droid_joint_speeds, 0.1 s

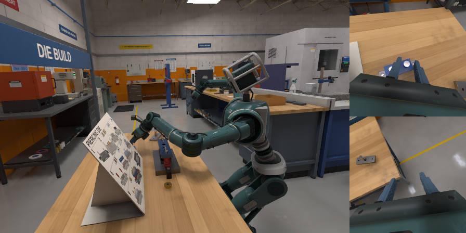R joints -1 119 25 122 -75 60 34, 441 -296 186, 63 11 -77, 18 -98 1, 62. L joints 83 47 -71 88 -121 66 37, 660 260 58, 70 -6 -71, -9 -100 -1, 33. Torso joints 265. Base. Camera 130 1196 445, 27 -94 -23, -96 -27 -4

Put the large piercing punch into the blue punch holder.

[0.00, 0.00, 0.00, 0.00, 0.00, 0.00, 0.00, 0.44, 0.00, 0.00, 0.00, 0.00, 0.00, 0.00, 0.00, 1.00, 0.000, 0.000, 0.000, 0.00]
